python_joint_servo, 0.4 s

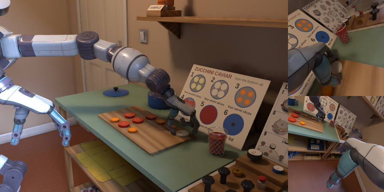R joints 50 135 -39 135 85 -17 40, 490 -490 186, 0 0 -100, 100 0 0, 119, tips 21 -14 152, 30 130 154, 6 130 155. L joints 127 -1 -115 50 82 -43 46, 988 -170 27, 0 -1 -100, -96 28 -1, 42, tips 22 -15 147, 21 -101 149, 8 -55 93. Torso joints 332. Base. Camera 731 -1199 543, 8 95 -32, 100 -9 0
right.servo_j([0.879, 2.356, -0.686, 2.364, 1.482, -0.299, 0.701])
right.gripper.move(0.119)
right.move_thumb(0.021, -0.014, 0.152)
right.move_index(0.030, 0.130, 0.154)
right.move_middle(0.006, 0.130, 0.155)
left.servo_j([2.208, -0.011, -2.006, 0.871, 1.434, -0.750, 0.800])
left.gripper.move(0.042)
left.move_thumb(0.022, -0.015, 0.147)
left.move_index(0.021, -0.101, 0.149)
left.move_middle(0.008, -0.055, 0.093)
torso.move(0.332)
base.move(0.000, 0.000, 0.000)

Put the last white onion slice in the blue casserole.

right.servo_j([0.879, 2.355, -0.686, 2.363, 1.484, -0.299, 0.700])
left.servo_j([2.202, -0.004, -2.017, 0.889, 1.406, -0.734, 0.830])
left.gripper.move(0.031)
left.move_thumb(0.023, -0.024, 0.140)
left.move_index(0.023, -0.092, 0.142)
left.move_middle(0.008, -0.055, 0.090)
